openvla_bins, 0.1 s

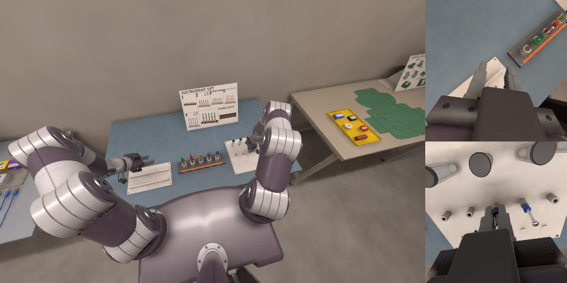R 264 60 976, 0 54 84, 97 -19 12, 11. L -350 99 782, 41 -5 91, 80 50 -33, 34. Base. Camera 890, 0 -54 -84

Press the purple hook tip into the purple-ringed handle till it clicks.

128 125 124 128 128 128 0 128 128 128 128 128 128 93 128 128 128
